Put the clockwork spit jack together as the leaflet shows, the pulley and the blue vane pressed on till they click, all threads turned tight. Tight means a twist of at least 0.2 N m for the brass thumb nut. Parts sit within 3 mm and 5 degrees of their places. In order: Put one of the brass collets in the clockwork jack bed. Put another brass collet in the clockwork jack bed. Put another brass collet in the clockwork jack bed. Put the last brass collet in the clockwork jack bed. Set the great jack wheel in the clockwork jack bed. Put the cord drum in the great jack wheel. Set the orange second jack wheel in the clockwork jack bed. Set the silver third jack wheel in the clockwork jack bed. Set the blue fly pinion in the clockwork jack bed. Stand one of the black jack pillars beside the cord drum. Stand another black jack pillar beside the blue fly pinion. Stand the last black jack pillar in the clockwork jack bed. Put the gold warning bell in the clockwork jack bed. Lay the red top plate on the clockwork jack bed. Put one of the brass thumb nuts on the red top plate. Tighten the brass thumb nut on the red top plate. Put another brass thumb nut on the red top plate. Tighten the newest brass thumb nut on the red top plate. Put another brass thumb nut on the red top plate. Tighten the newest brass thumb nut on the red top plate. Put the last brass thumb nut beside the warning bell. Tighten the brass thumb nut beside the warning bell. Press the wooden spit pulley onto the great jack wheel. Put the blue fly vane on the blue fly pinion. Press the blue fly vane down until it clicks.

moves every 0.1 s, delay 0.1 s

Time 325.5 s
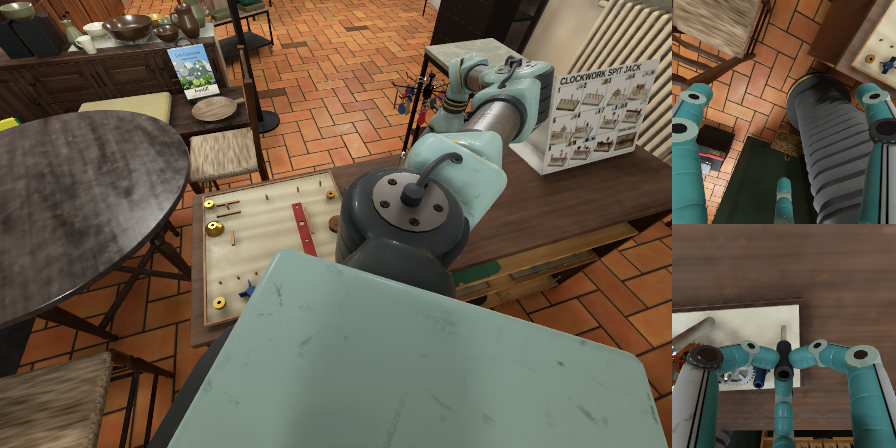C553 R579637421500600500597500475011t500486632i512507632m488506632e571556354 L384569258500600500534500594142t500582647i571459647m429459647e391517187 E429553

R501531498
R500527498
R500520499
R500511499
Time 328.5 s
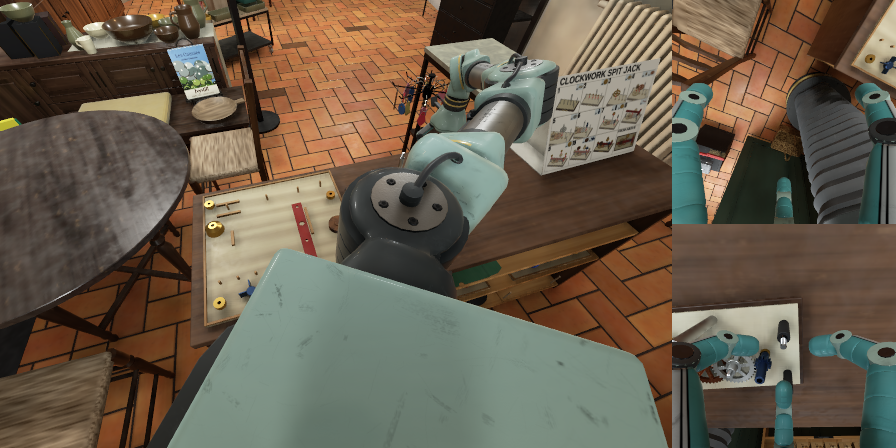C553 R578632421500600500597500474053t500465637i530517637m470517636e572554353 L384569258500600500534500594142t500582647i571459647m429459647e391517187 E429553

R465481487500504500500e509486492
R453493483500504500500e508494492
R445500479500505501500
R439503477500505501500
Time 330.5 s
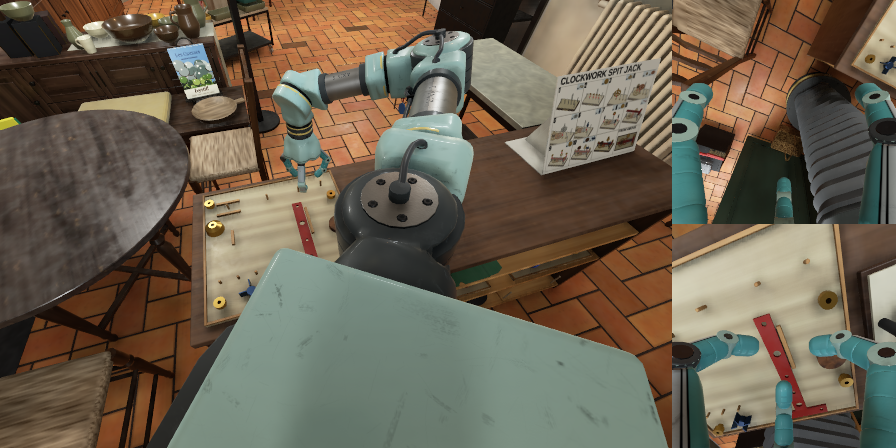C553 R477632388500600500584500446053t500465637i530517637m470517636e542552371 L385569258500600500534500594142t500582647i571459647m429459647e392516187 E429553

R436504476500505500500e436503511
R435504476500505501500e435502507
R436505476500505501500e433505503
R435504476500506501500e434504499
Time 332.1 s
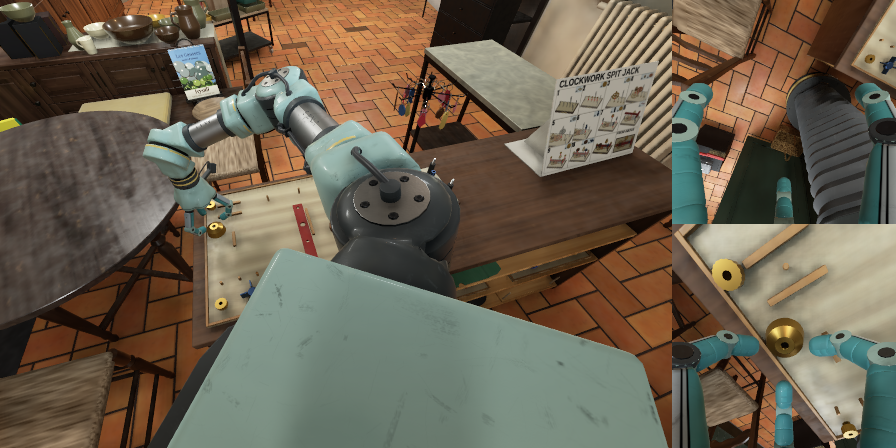C553 R414649367500600500572500430053t500465637i530517637m470517636e480564368 L385570258500600500534500594142t500582647i571459647m429459647e392518187 E429553

R501507498
R502515498
R502521497
R501520498
R501519498
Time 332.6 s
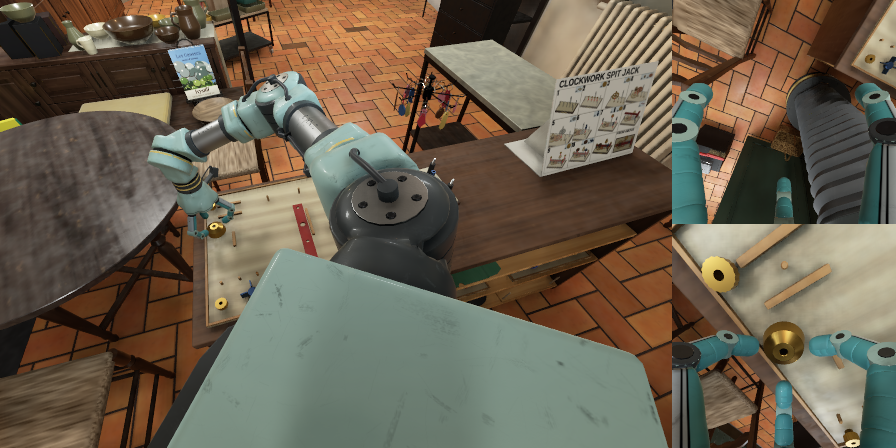C553 R414654367500600500572500430053t500465637i530517637m470517636e479567368 L385570258500600500534500594142t500582647i571459647m429459647e392518187 E429553

R501517499501500500500
R501512499
hold
hold
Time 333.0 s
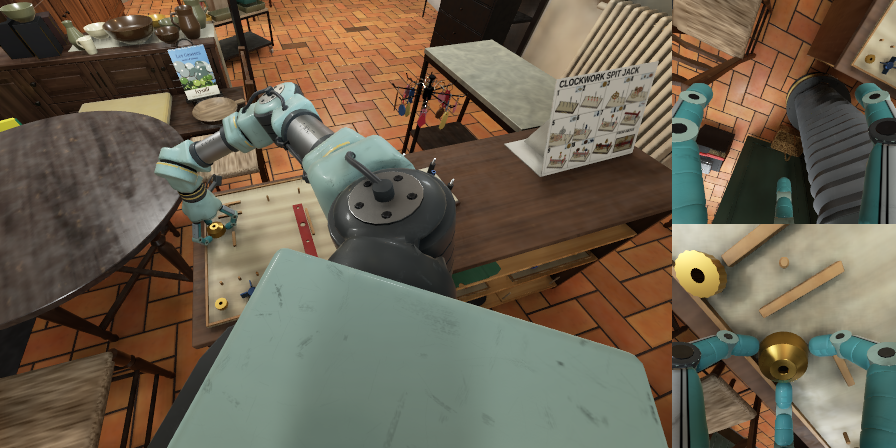C553 R414661367500600500572500430053t500465637i530517637m470517636e478571366 L385570258500600500534500594142t500582647i571459647m429459647e392518187 E429553

Rt500499500
Ri501500500
Rt500502498i497498496m504498497
Rt500505496i496498496
Ri496498497m504498497
Ri497498499m503498499
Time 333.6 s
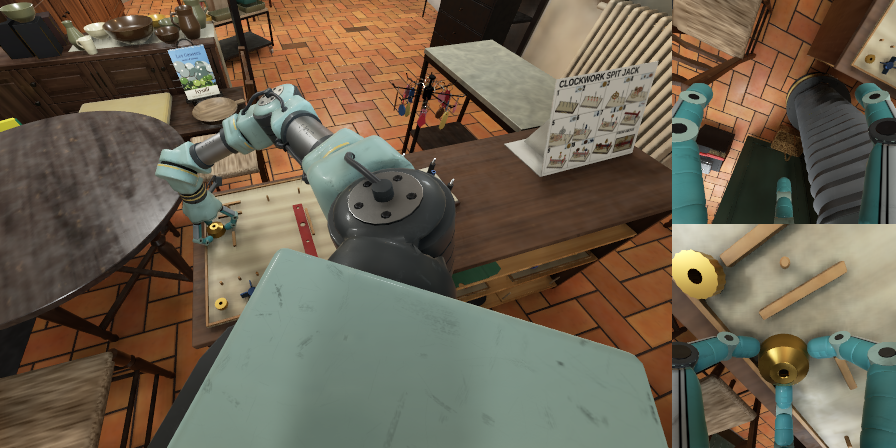C553 R414661367500600500572500430048t500467635i528516634m472516634e478571366 L385570258500600500534500594142t500582647i571459647m429459647e392518187 E429553

Rt500497502i501500500m501499499
Rt500500502i497498499m504497498
Rt500504500i494496497m508496496
Rt500507498i491495495m510495495
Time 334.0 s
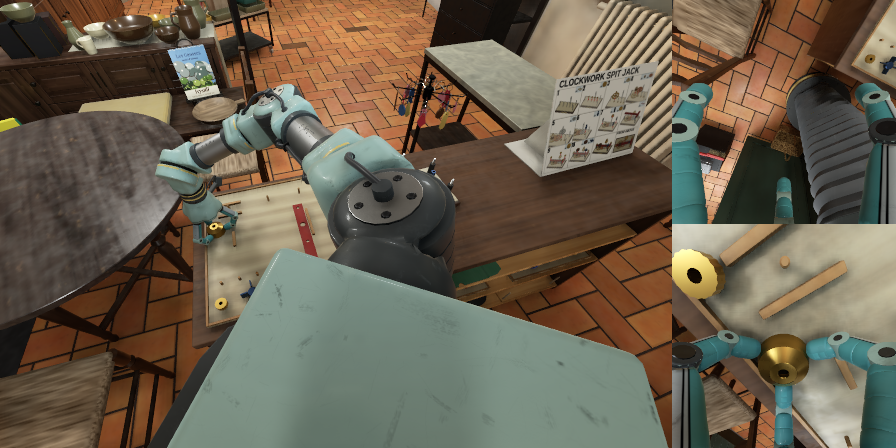C553 R414661367500600500572500430047t500467635i527516633m474515633e478571366 L385570258500600500534500594142t500582647i571459647m429459647e392518187 E429553

R501495499
R501482499
R501467499i492496497
R502454499
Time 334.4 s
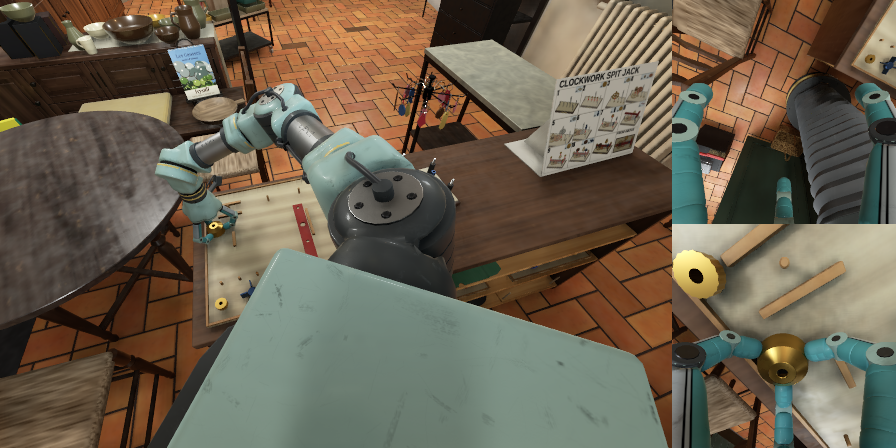C553 R414660367500600500572500430043t500469635i526515632m475514632e478570366 L385570258500600500534500594142t500582647i571459647m429459647e392518187 E429553

R506450500
R516454504
R527462509
R540473513
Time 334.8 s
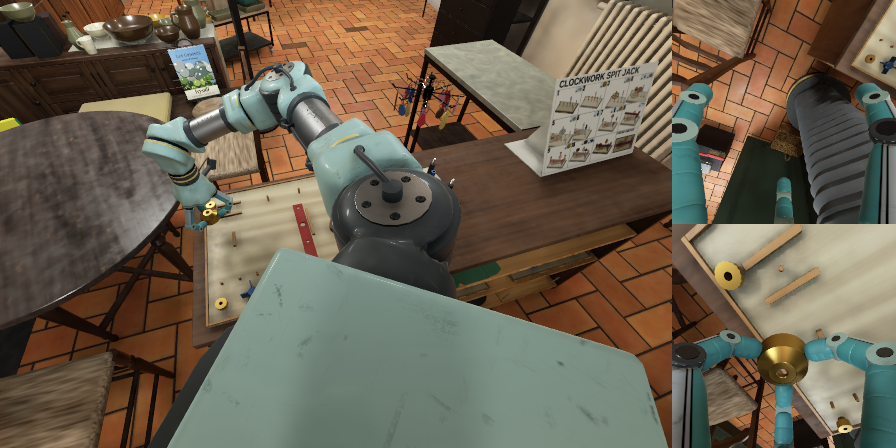C553 R416644367500600500572501430043t500469635i526515632m475514632e483561370 L385570258500600500534500594142t500582647i571459647m429459647e392518187 E429553

R549482517
R558488520
R563490521
R565490522
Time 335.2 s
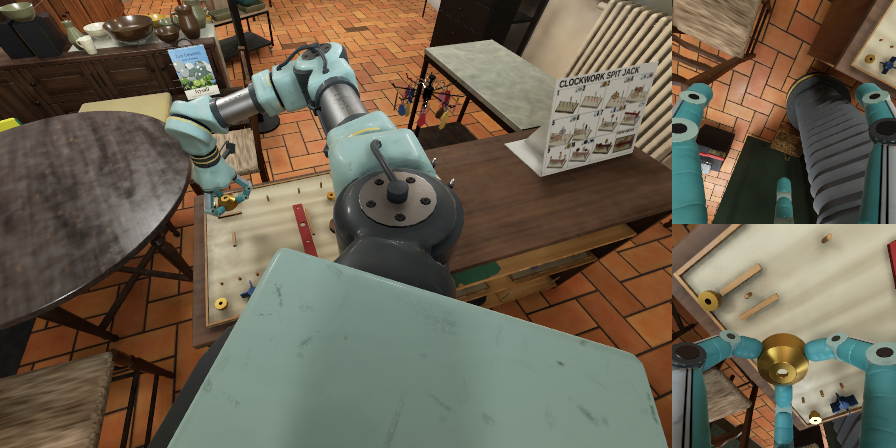C553 R431637373500600500572501430043t500469635i526515632m475514632e499557375 L385570258500600500534500594142t500582647i571459647m429459647e392518187 E429553

R565490522
R566490523
R566490523
R566490523
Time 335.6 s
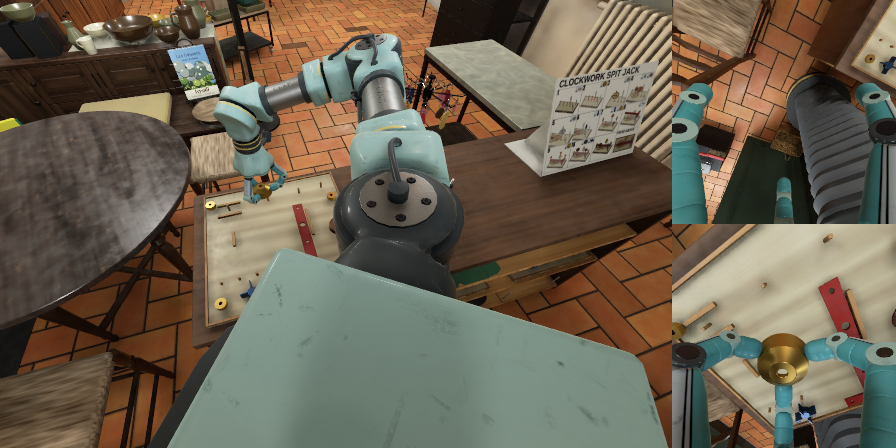C553 R454634381500600500572501430043t500469635i526515632m475514632e521554375 L385570258500600500534500594142t500582647i571459647m429459647e391518187 E429553

R566490523
R565490523
R565490523
R566490523e546496482
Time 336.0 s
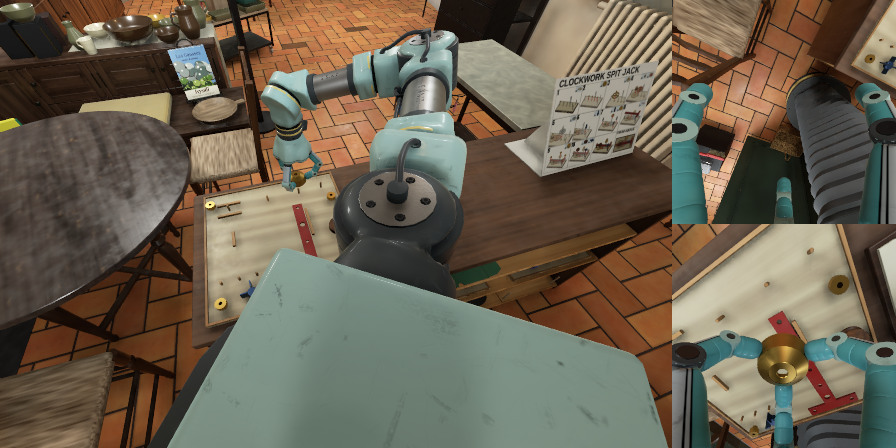C553 R476632389500600500572500430043t500469635i526515632m475514632e542552371 L385570258500600500534500594142t500582647i571459647m429459647e391518187 E429553

R566490522e544498480
R566490523e541498480
R565490523e536497480
R566490523e531495480
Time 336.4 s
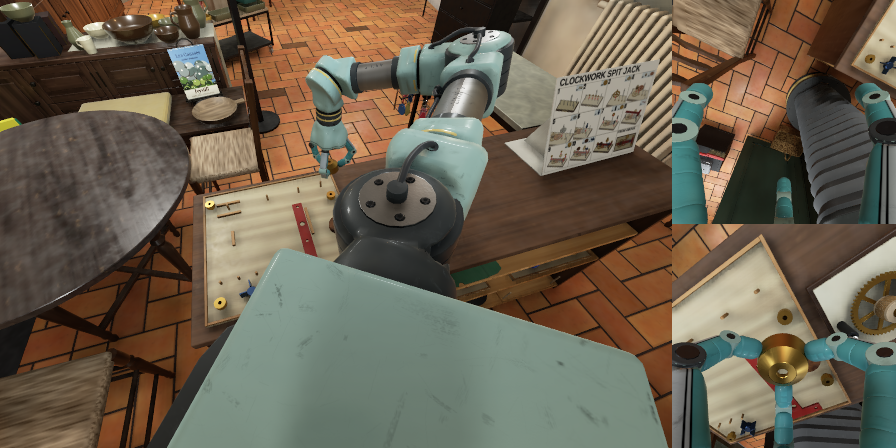C553 R499628397500600500572500430043t500469635i526515632m475514632e559549364 L385570258500600500534500594142t500582647i571459647m429459647e391517187 E429553

R566491522e526493482
R566490522e523493483
R566489523e519494485
R565489523e515496488
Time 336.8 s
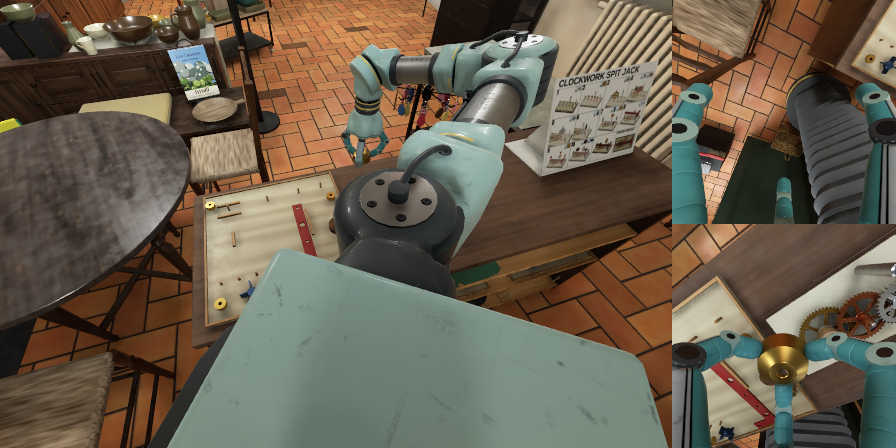C553 R522626406500600500572500430043t500469635i526515632m475514632e569548356 L385570258500600500534500594142t500582647i571459647m429459647e391518187 E429553

R563490522e511498491
R554493519
R544499514
R531508509
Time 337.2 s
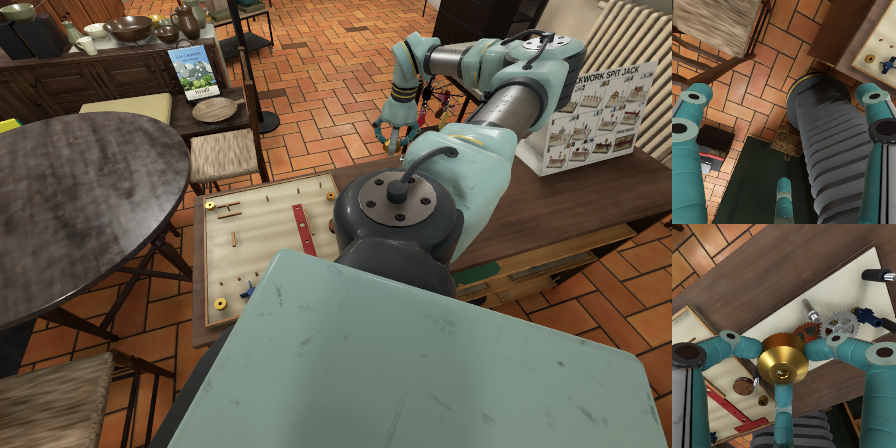C553 R543624414499600500572500430043t500469635i526515632m475514632e574547352 L384571258500600500534500594142t500582647i571459647m429459647e391518187 E429553

R520515506
R510513503
hold
hold
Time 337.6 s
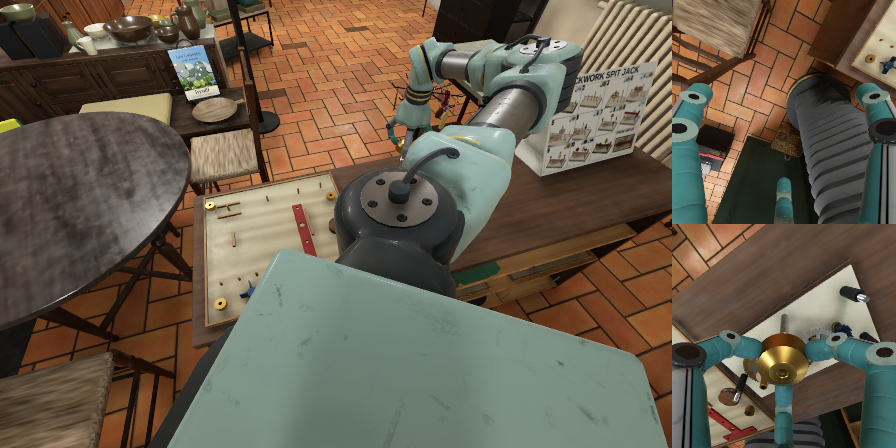C553 R552628416500600500572500430043t500469635i526515632m475514632e574549352 L384571258500600500534500594142t500582647i571459647m429459647e391518187 E429553

hold
R501504498
R501510497
R501514498
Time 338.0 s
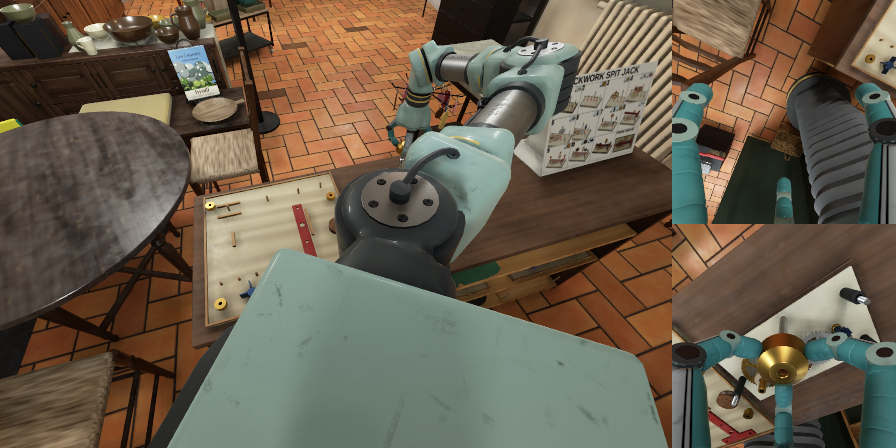C553 R552629417500600500572500430043t500469635i526515632m475514632e574549352 L384571258500600500534500594142t500582647i571459647m429459647e391518187 E429553

R500513498
R500517499
R501521498e494515506
R501522499
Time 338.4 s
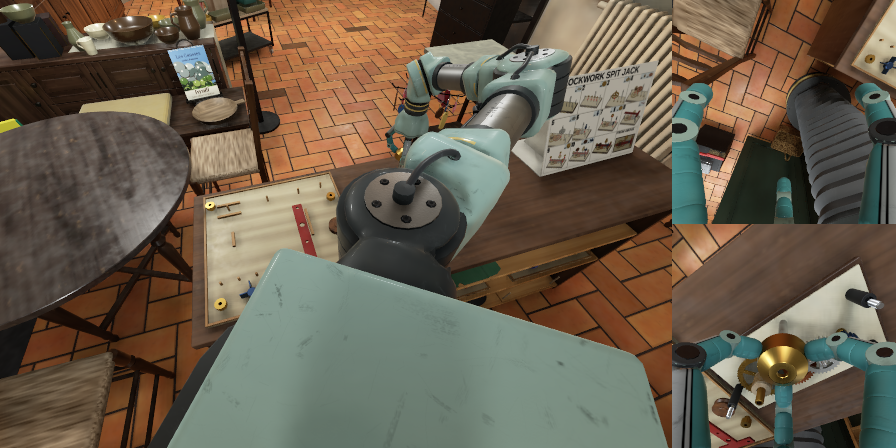C553 R552636416500600500572500430043t500469635i526515632m475514632e573551353 L384571258500600500534500594142t500582647i571459647m429459647e391518187 E429553

R501518498
R500510499
hold
hold
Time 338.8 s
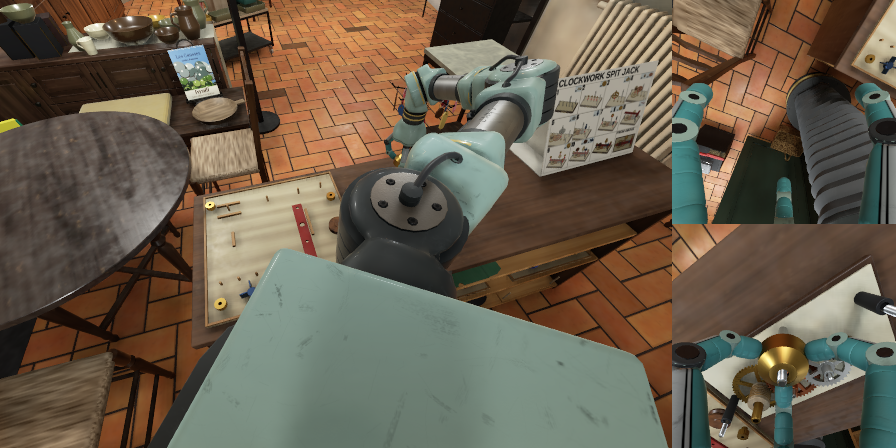C553 R552641417500600500572500430044t500469635i526515632m475514632e572555354 L384570258500600500534500594142t500582647i571459647m429459647e391518187 E429553

hold
hold
R501499498t500505498i495497498m506497498
R501499498t500502499i498499499m502499499
Rt500499500i501500500m499500500
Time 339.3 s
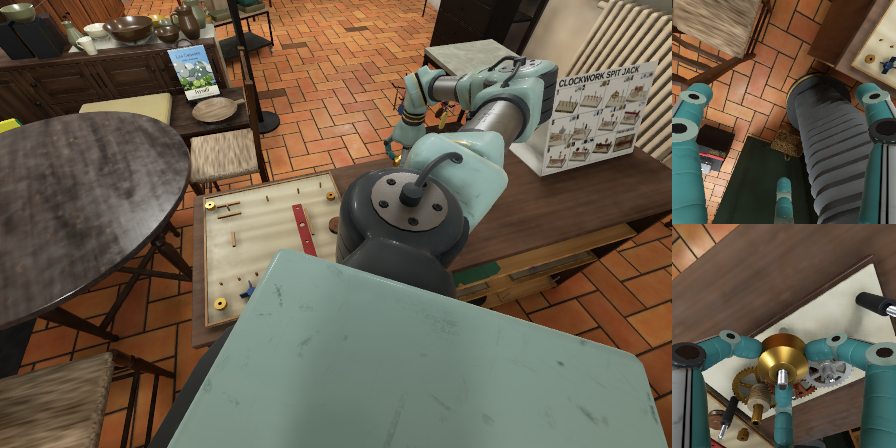C553 R552642416500600500572500430043t500469635i526515632m475514632e572555354 L384570258500600500534500594142t500582647i571459647m429459647e391518187 E429553

Rt500498500i502501500m498501500
Rt500496500i503502502m497502502
Rt500495502i504502504m496502504
Rt500494505i505503506m495503506
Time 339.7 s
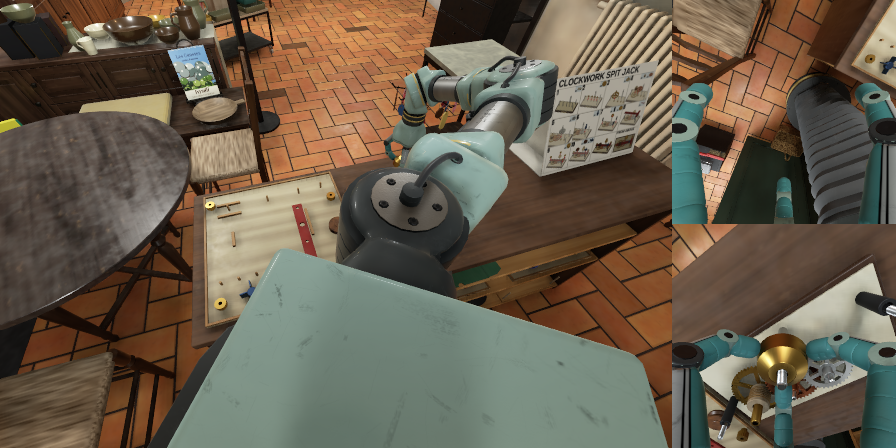C553 R552642416500600500572500430048t500466635i527516633m474515632e572555354 L384570258500600500534500594142t500582647i571459647m429459647e391518187 E429553

Rt500497504i503502504m496503505
Rt500500502
Rt500502500
R501496499
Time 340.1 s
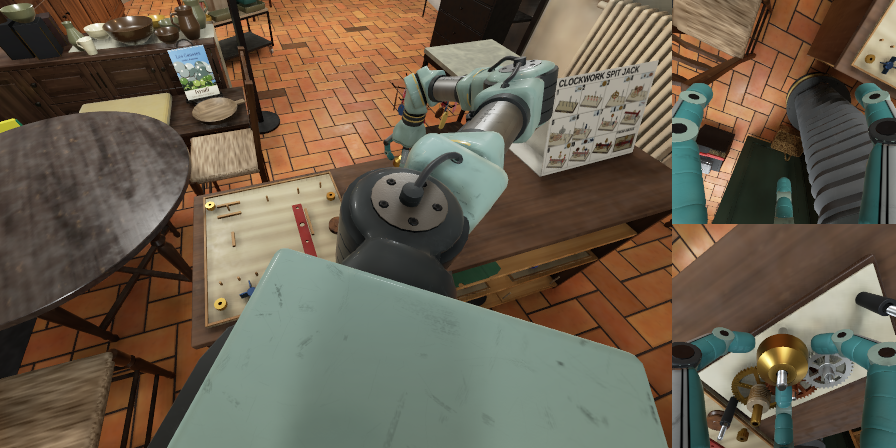C553 R552642416500600500572500430059t500462639i532519638m468518638e572555354 L384570258500600500534500594142t500582647i571459647m429459647e391518187 E429553

R501483499
R500469498
R499458497500498500500
R498457495500496500500
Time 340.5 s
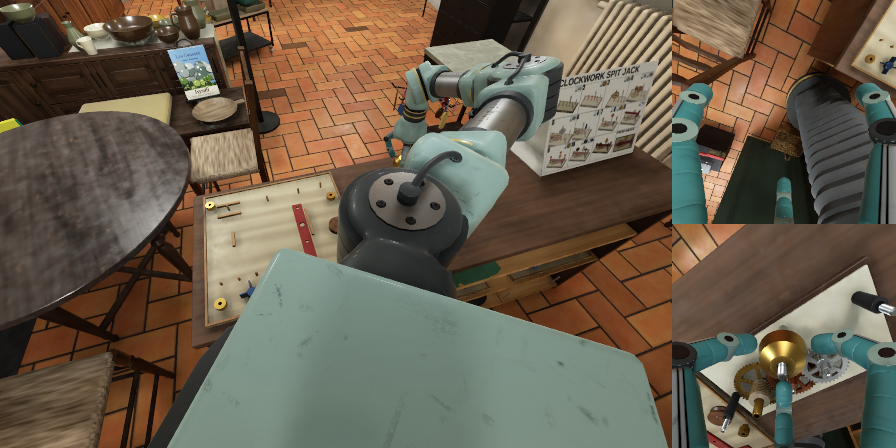C553 R552638416500600500572500430058t500463639i532519638m468518638e573553353 L384570258500600500534500594142t500582647i571459647m429459647e391518187 E429553

R492465489500493500500e506485495
R483477482500491500500e507489493
R474491473500488500500e508495492
R467501465500486500500e506499495
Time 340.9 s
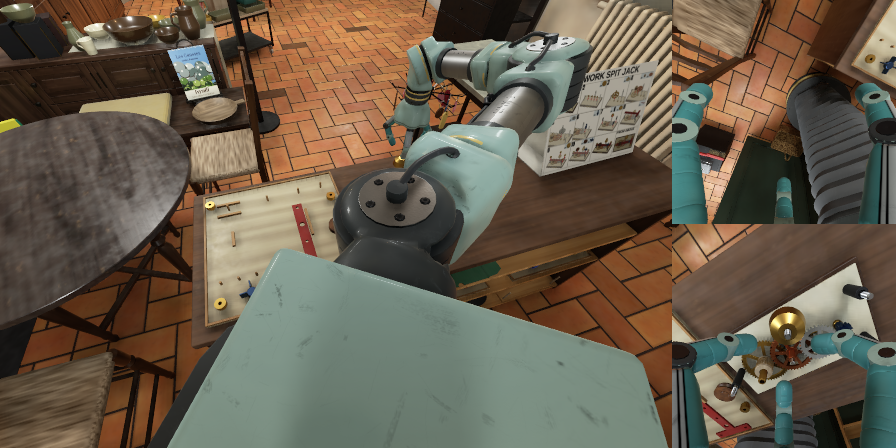C553 R549625414500600500576500435058t500463639i532519638m468518638e576547351 L384570258500600500534500594142t500582647i571459647m429459647e391518187 E429553

R461508458500483500500e506501494
R456511453500481500500e502501498
R454514450499480500500e497503503
R453513450499480500500e493504507
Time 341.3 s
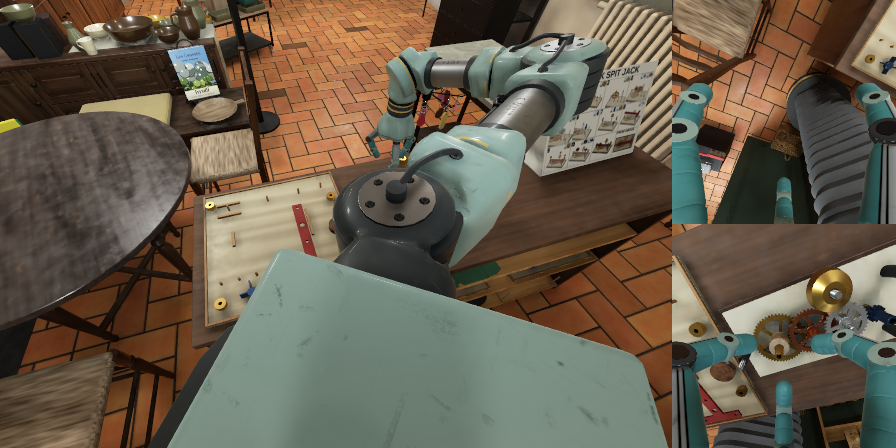C553 R536627401500600501587500451058t500463639i532519638m468518638e578546348 L384570258500600500534500594142t500582647i571459647m429459647e391518187 E429553

R453513450499480501500e490505510
R452513450500480501500e487505513
R453513450500480501500e482506517
R453513450500480500500e475506522
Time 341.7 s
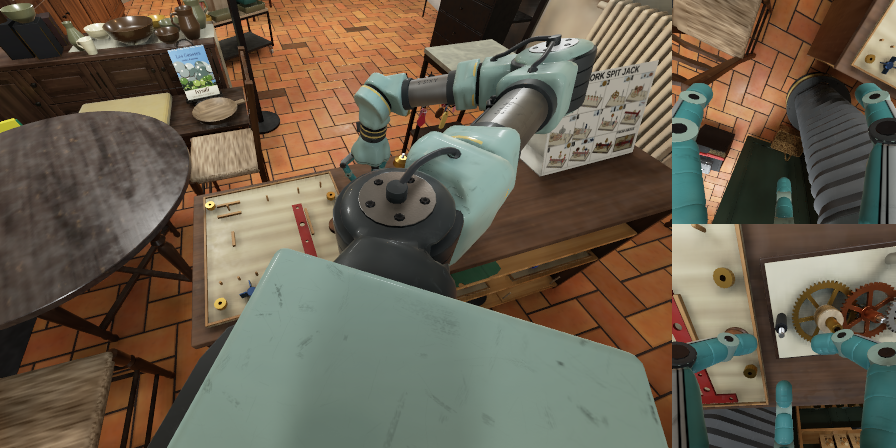C553 R519633384500600500596500474058t500463639i532519638m468518638e576547351 L384570258500600500534500594142t500582647i571459647m429459647e391518188 E429553

R453513450499480500500e468508527
R453513450499480500500
R453512451500480501500
R455512452500481501500
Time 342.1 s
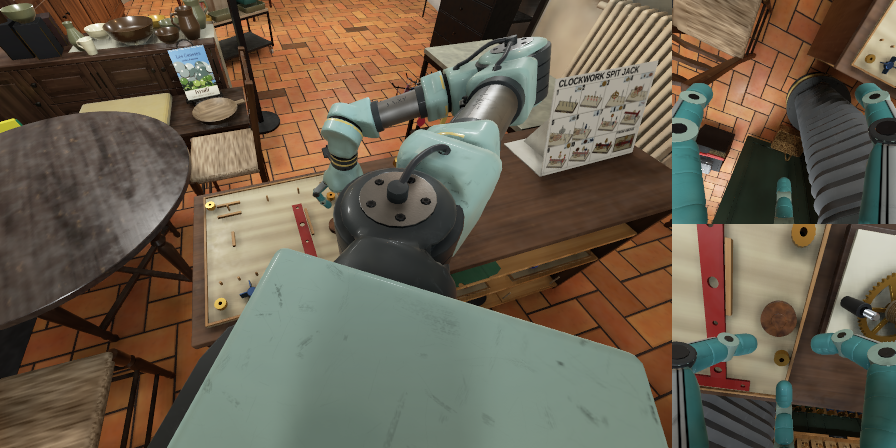C553 R503638367501600500600499498058t500463639i532519638m468518638e566550359 L384570258500600500534500594142t500582647i571459647m429459647e391518188 E429553

R461513457500483500500
R468514465499485500500
R478518475499488500500
R487522484500490501500
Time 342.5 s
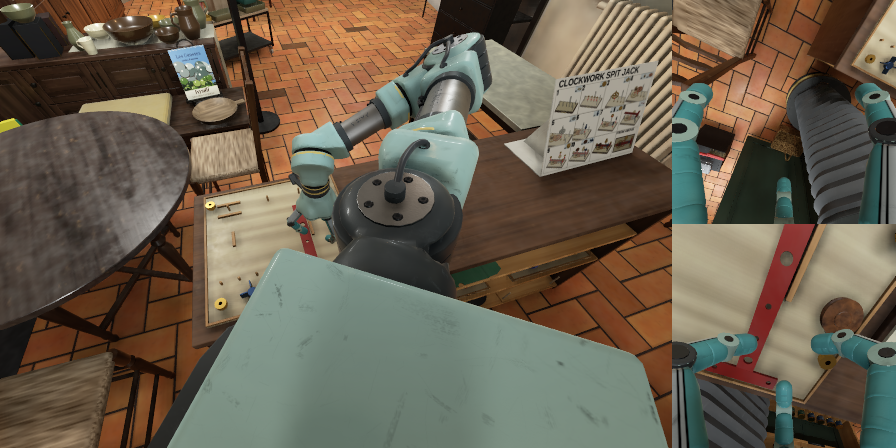C553 R488643353501600500598499519058t500463639i532519638m468518638e549552369 L385571258500600500534500594142t500582647i571459647m429459647e391518188 E429553

R494517492
hold
R500501498
hold
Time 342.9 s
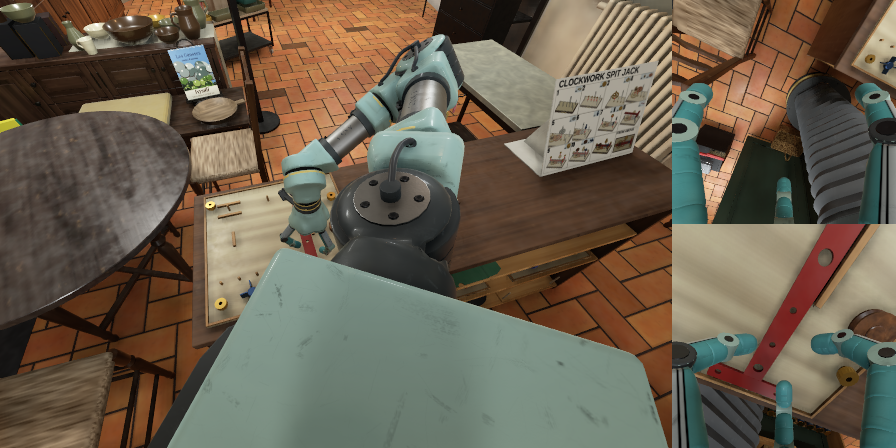C553 R485649349500600500596500528058t500463639i532519638m468518638e541554372 L385570258500600500534500594142t500582647i571459647m429459647e391518187 E429553

hold
R501504499t500502498i497498496m503498496
R501509500t500504497i497498499m502498499
R501513500t500509496i489494496m511494496
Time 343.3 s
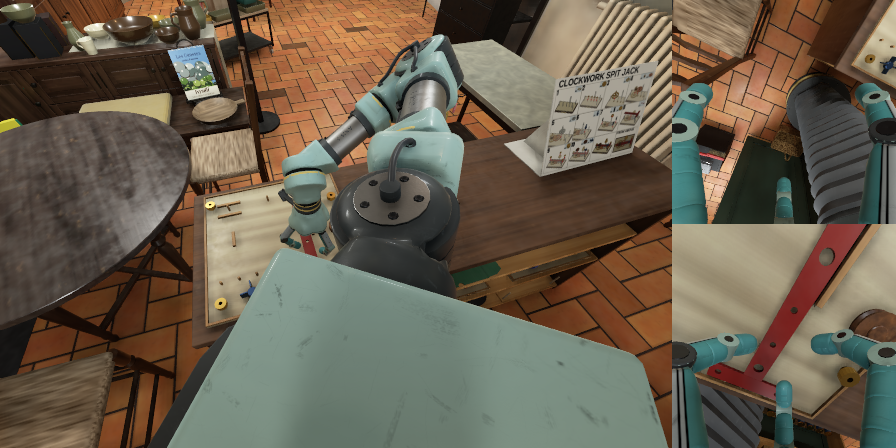C553 R485650349500600500596500528056t500463639i531518638m469518638e540554372 L385570258500600500534500594142t500582647i571459647m429459647e391518188 E429553

R501514500500499500500t500501497i499500498m501500498
R501515500t500502500i495497497m506497497
R501517499t500496502i504502500m496502500
R501520499500500500500t500498499
